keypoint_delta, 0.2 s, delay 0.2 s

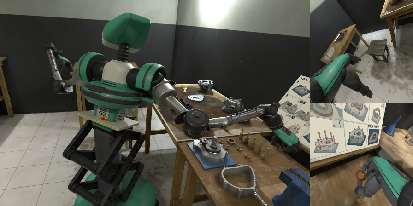R 623 510 729, 15 97 17, 76 0 -66, 19, tips 17 22 107, 17 69 108, 6 44 66, -10 42 59, -22 41 54. L -676 413 1496, 0 100 0, -50 0 -86, 96, tips 15 12 123, 21 -106 124, 4 -106 125, -13 -107 122, -28 -104 102. Base. Camera 581, 2 39 92, 100 -6 0

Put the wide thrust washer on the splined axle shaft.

R403477501494499494479499526t500503499i501496498m500500499r500500499l501500499 L500500500 B500500500
